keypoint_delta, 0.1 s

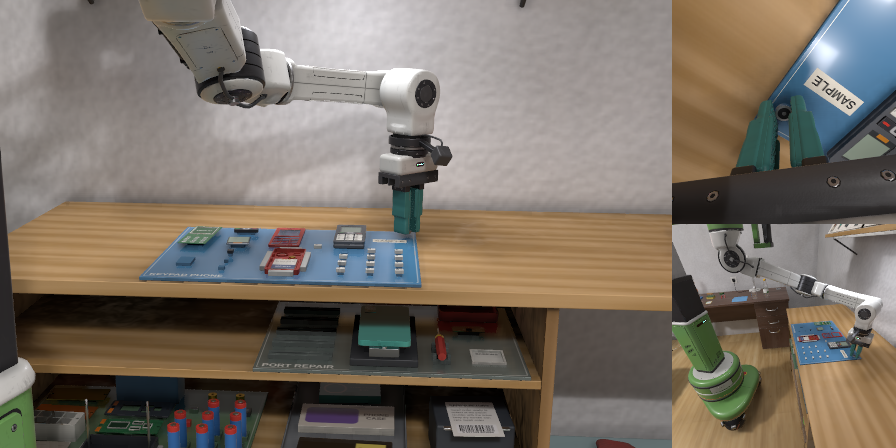R 123 341 1411, 0 100 0, -75 0 -67, 15. Base. Camera 366, 0 23 97, 100 -1 0

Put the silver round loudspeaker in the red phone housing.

R474483484497501496504501502
